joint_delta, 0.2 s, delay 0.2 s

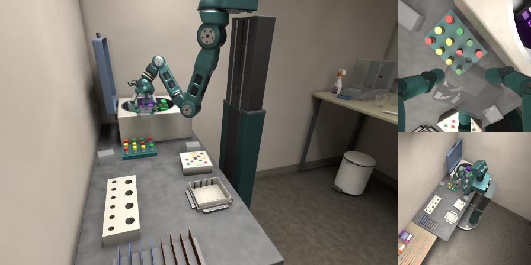R joints 46 10 136 38 -113 148, 354 -182 240, 7 -2 -100, -98 -21 -7, 62, tips 0 -39 152, 35 20 152, -34 20 152. Torso joints 741. Base. Camera 526 893 610, -37 -83 -42, -92 40 3

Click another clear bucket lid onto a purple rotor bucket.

R633643337506500479485t500515496i480488493m520488493 B500500500
